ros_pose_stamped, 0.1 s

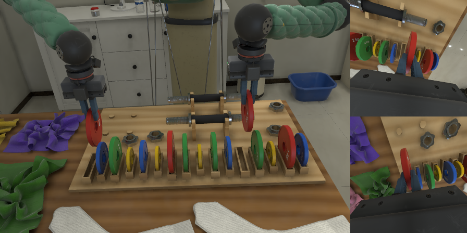R 852 -44 156, 0 0 -100, -28 96 0, 12. L 740 391 194, 1 0 -100, -28 96 0, 12. Camera 1484 443 613, -79 -29 -54, -30 95 -7
right_pose: {position: {x: 0.8521, y: -0.0441, z: 0.1557}, orientation: {x: -0.142, y: 0.990, z: -0.001, w: 0.001}}
right_gripper: {position: 0.0124}
left_pose: {position: {x: 0.7400, y: 0.3908, z: 0.1939}, orientation: {x: -0.141, y: 0.990, z: 0.000, w: 0.003}}
left_gripper: {position: 0.0124}

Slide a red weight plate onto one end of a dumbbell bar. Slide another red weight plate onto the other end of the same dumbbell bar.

right_pose: {position: {x: 0.7965, y: -0.0262, z: 0.1540}, orientation: {x: -0.142, y: 0.990, z: -0.001, w: -0.002}}
right_gripper: {position: 0.0000}
left_pose: {position: {x: 0.6875, y: 0.3927, z: 0.2180}, orientation: {x: -0.140, y: 0.990, z: 0.000, w: 0.001}}
left_gripper: {position: 0.0004}
